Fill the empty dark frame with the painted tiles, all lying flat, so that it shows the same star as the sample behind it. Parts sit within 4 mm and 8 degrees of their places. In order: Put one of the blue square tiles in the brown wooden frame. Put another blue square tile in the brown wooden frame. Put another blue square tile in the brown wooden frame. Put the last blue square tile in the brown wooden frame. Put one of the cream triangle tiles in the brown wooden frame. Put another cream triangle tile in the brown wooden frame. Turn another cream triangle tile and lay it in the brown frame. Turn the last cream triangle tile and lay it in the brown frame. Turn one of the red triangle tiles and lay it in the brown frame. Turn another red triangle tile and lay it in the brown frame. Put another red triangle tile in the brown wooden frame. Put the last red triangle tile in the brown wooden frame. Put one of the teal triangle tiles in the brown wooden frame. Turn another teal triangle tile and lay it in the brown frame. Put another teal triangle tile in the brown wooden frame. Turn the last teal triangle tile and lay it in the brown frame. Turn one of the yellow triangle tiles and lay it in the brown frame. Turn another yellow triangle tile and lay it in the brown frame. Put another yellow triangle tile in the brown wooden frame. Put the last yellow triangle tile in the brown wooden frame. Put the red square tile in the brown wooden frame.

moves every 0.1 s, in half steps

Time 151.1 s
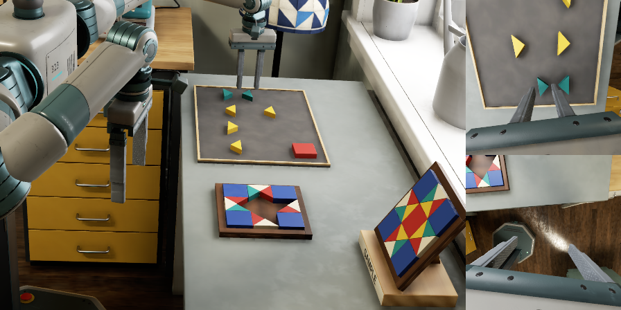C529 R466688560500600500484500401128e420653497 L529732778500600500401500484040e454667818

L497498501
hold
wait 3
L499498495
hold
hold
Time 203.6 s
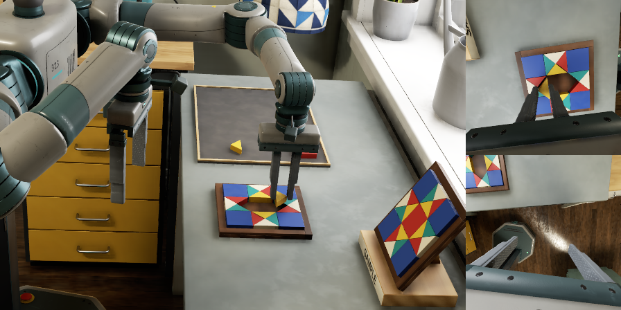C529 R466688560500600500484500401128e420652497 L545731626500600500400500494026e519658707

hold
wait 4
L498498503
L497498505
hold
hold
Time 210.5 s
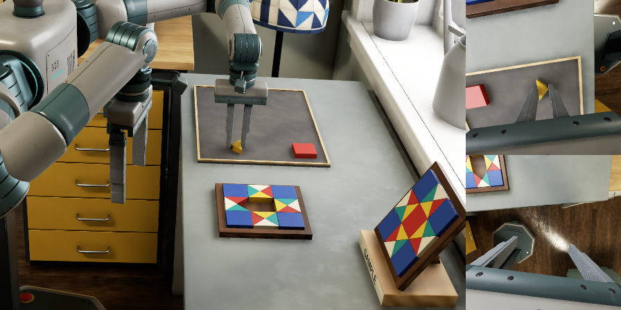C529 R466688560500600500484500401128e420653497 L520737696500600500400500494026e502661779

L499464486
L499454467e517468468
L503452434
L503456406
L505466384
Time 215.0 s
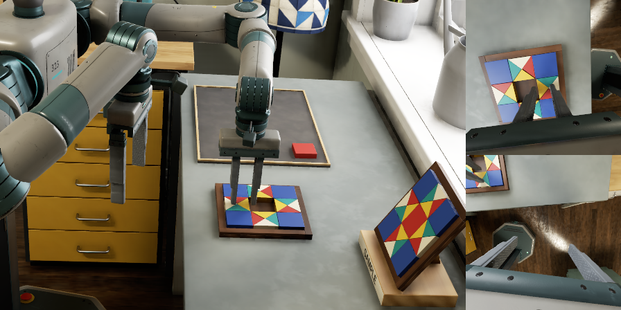C529 R466688560500600500484500401128e420653497 L524734624500600500400500493033e519659709

L520464540e500476535
L535466569e500478561
L550470591500498500535
L558476608
L561482615
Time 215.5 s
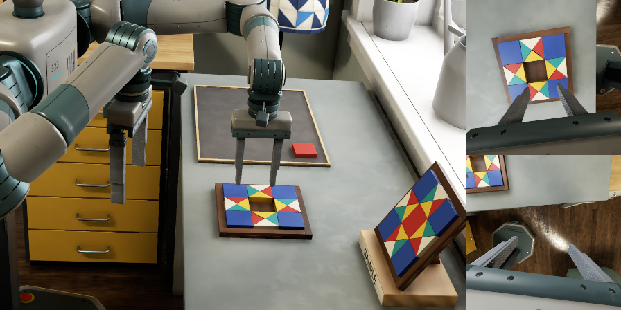C529 R466688560500600500484500401128e420653497 L532728638500600500400500493068e519655722

L562488617
L562492617e489500591
L564494618500498500500e485498589
L564496618
L564498618
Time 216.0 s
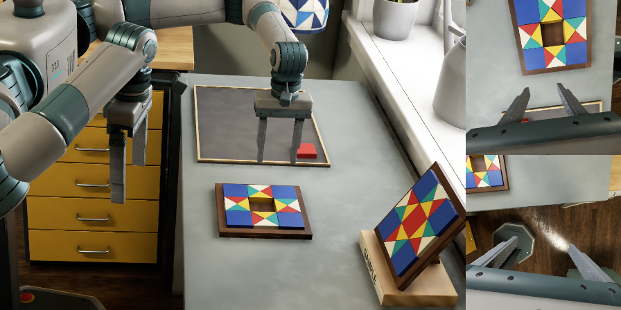C529 R466688560500600500484500401128e419653497 L545727662500600500400500492068e517655742

L565502617
L565506617501498498500
L565508617
L559512611e480508556
L554514603
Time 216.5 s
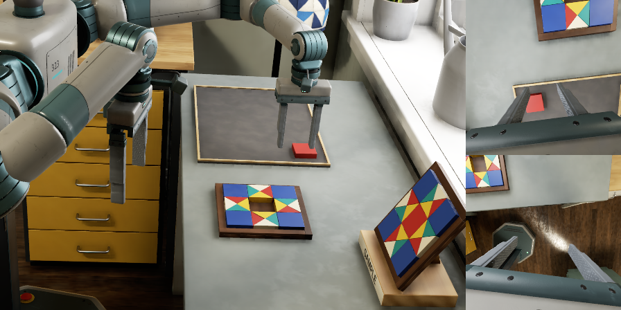C529 R466688560500600500484500401128e419653497 L557728683500600500400500491068e512658757

L543514583500498500500
L532516562
L518516539
L510514522
L503508511501500498500
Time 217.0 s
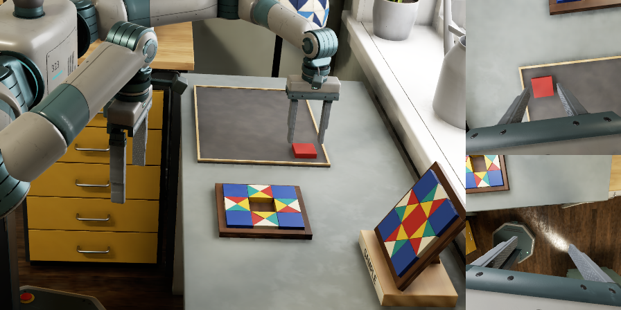C529 R466688560500600500484500401128e420653497 L565731697499600499400499490068e510660763

hold
hold
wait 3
L498496499
hold
hold
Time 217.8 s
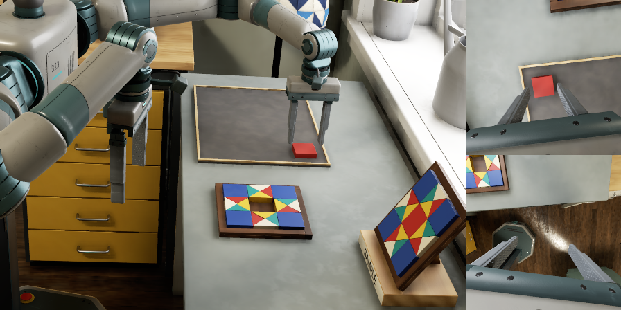C529 R466688560500600500484500401128e420653497 L565732698500600500400500490068e510660763

hold
L498510499
L498522499
L498528499
L499526502
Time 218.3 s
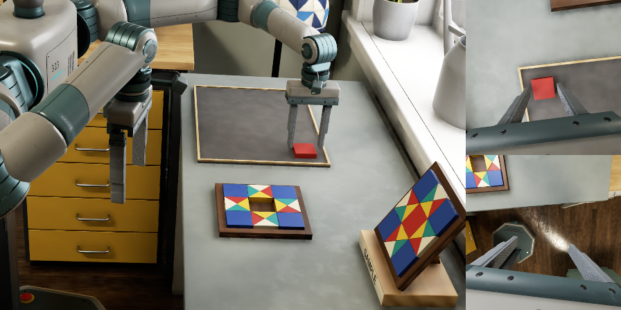C529 R466688560500600500484500401128e420653497 L565735697500600500400500490068e511661763

L499516502
L498508503
L499502502
hold
L497500501500500500482
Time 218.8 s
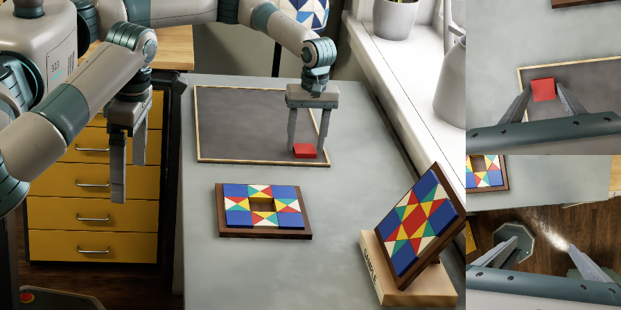C529 R466688560500600500484500401128e420653497 L565737697500600500400500490064e511663763

hold
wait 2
L499496502
L499488502
L497476498
L492462483
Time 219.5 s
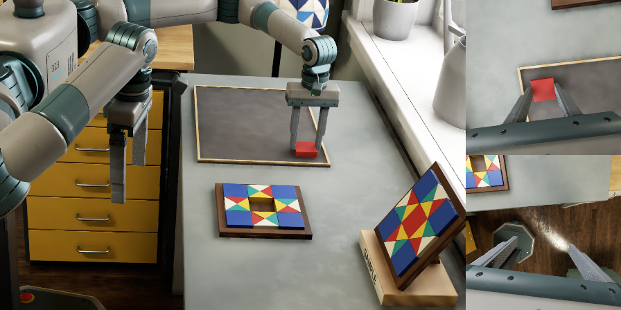C529 R466688560500600500484500401128e420653497 L565735697500600500400500490055e511662763

L482452464
L469452432e516474458
L456458403500502500500e520470440
L448466382
L442476373
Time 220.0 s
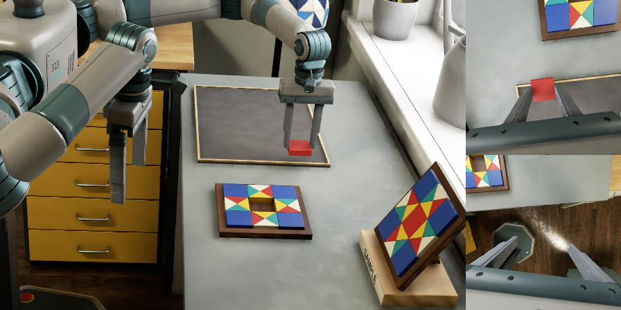C529 R466688560500600500484500401128e420653497 L558727680500600500400500491055e513657755

L441482370
L442486369499502502500e524492402
L440492367e522492394
L441496366e518492389
L441502366498502499500
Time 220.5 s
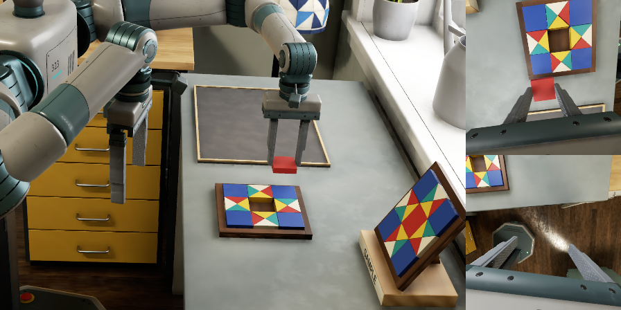C529 R466688560500600500484500401128e420653497 L547725652499600500400499492055e518654735

L442504369
L444510377498502499500
L449514387
L459520409500502500500e498512415
L470522435
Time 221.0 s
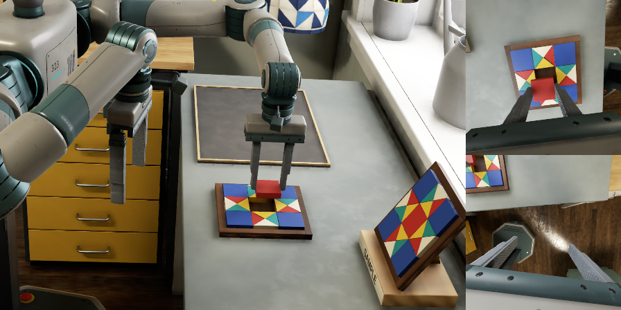C529 R466688560500600500484500401128e420653497 L537728629500600501400500493055e519656713

L479520461
L488516481
hold
hold
L497500501
hold
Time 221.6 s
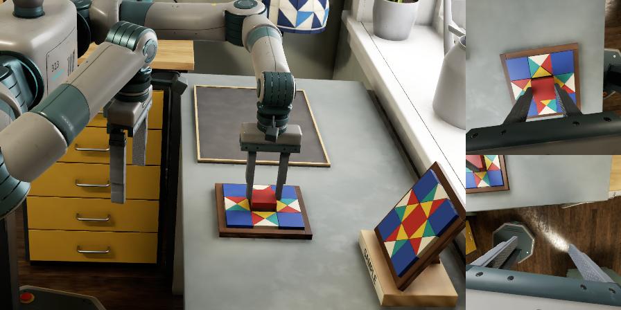C529 R466688560500600500484500401128e420653497 L535731625500600500400500493055e519657708

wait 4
L500496504
hold
hold
L498498503
hold
hold
L497500501
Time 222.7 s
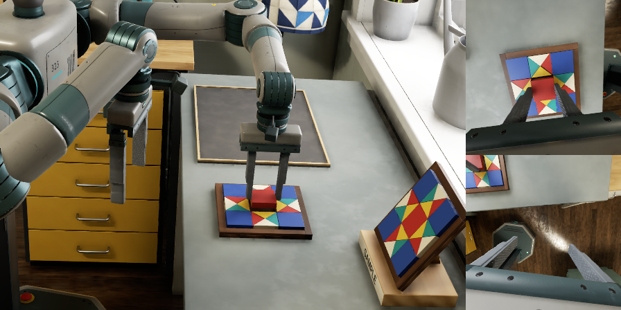C529 R466688560500600500484500401128e420653497 L535731625500600500400500493055e519657708

L497504501498502499500
L497506501
L496508502
L498510503
L499514502
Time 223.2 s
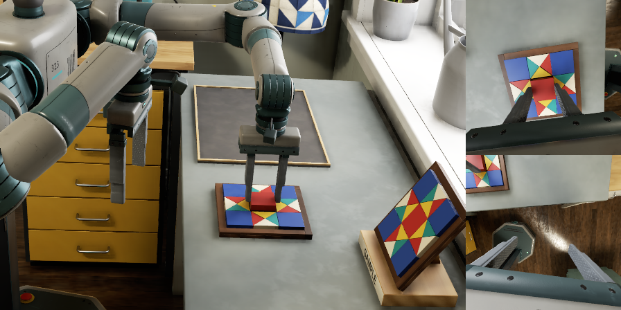C529 R466688560500600500484500401128e420653497 L535733625500600500400500494055e519658709

L499514502
L499512502
L497508501
L496504502
hold
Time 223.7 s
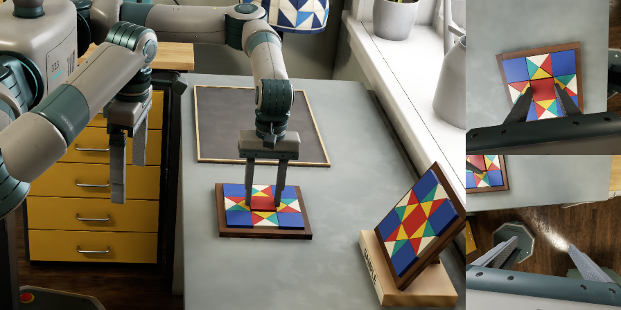C529 R466688560500600500484500401128e420653497 L535735625500600500400500494055e519660709

L498500503
hold
hold
L499498502
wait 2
L499498502500500500510
L499498502500500500507
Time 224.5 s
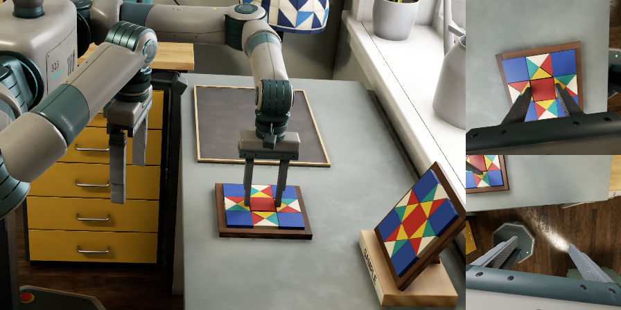C529 R466688560500600500484500401128e420653497 L535736625500600500400500494065e519660709

hold
hold
L498496503
L498488503
L498474503
L497452501
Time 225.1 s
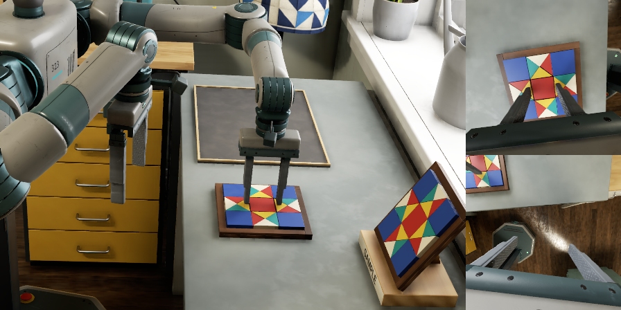C529 R466688560500600500484500401128e420653497 L535734625500600500400500494062e519659709

L496432495e495460490
L490410482e491448476
L481394465500500500540e486438461
L475390452500500500540
L474394447500500500540
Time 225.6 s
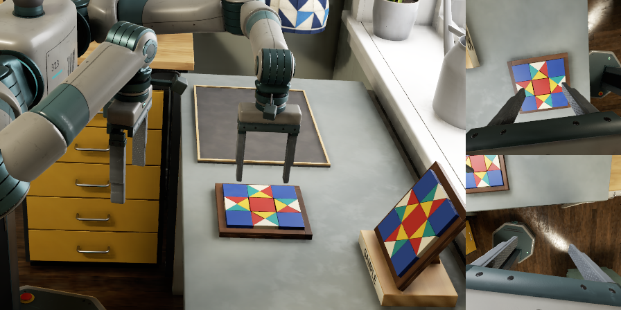C529 R466688560500600500484500401128e420652497 L532715619500600500400500494103e518649704

L477414453500500500536
L482434464
L486456477
L491472488
L494484494
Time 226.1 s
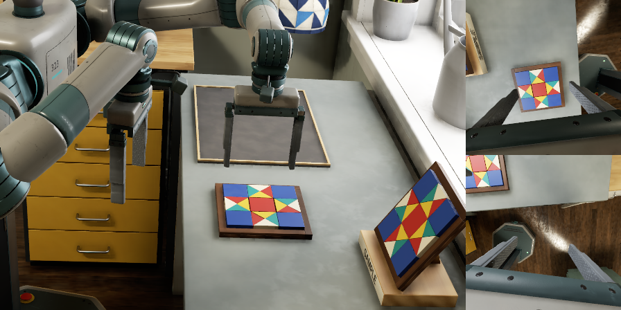C529 R466688560500600500484500401128e420652497 L529704612500600500400500494128e515642696

hold
hold
hold
hold
hold
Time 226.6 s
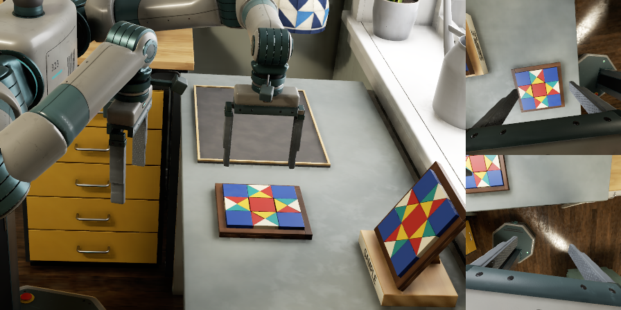C529 R466688560500600500484500401128e420652497 L529703612500600500400500494128e514642696

hold
hold
hold
hold
hold
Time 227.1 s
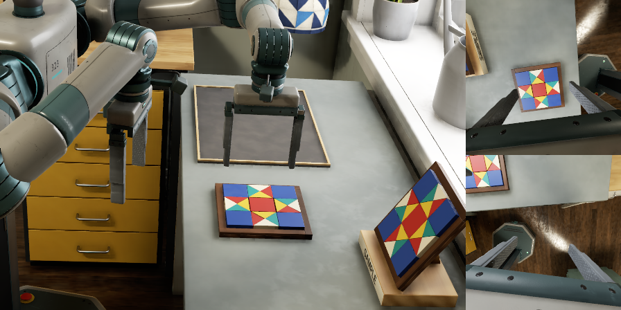C529 R466688560500600500484500401128e420652497 L529703612500600500400500494128e514642696

done
